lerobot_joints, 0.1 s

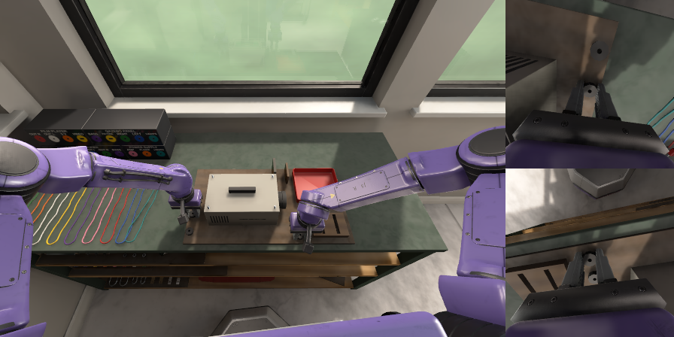R joints 105 40 36 118 64 53 -111, 380 -195 24, 0 0 -100, 10 100 0, 24. L joints 105 21 33 92 -57 -47 60, 498 172 24, 0 0 -100, 10 100 0, 24. Torso joints 817. Base. Head -6 52. Camera 125 -8 727, 62 -6 -78, -10 -100 0
{"right_j1.pos": 105.3, "right_j2.pos": 39.8, "right_j3.pos": 35.6, "right_j4.pos": 118.4, "right_j5.pos": 64.0, "right_j6.pos": 52.9, "right_j7.pos": -110.5, "right_grip.pos": 26, "left_j1.pos": 105.1, "left_j2.pos": 21.4, "left_j3.pos": 33.4, "left_j4.pos": 91.6, "left_j5.pos": -57.5, "left_j6.pos": -47.3, "left_j7.pos": 60.2, "left_grip.pos": 26, "t1.pos": 817.3, "forward.pos": 0.0, "left.pos": 0.0, "turn_left.pos": 0.0, "pan.pos": -5.7, "tilt.pos": 51.5}

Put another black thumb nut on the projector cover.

{"right_j1.pos": 108.0, "right_j2.pos": 40.7, "right_j3.pos": 35.4, "right_j4.pos": 120.2, "right_j5.pos": 65.4, "right_j6.pos": 54.1, "right_j7.pos": -112.4, "right_grip.pos": 16, "left_j1.pos": 107.8, "left_j2.pos": 22.0, "left_j3.pos": 33.3, "left_j4.pos": 93.6, "left_j5.pos": -56.1, "left_j6.pos": -48.3, "left_j7.pos": 61.3, "left_grip.pos": 17, "t1.pos": 817.4, "forward.pos": 0.0, "left.pos": 0.0, "turn_left.pos": 0.0, "pan.pos": -5.7, "tilt.pos": 51.5}
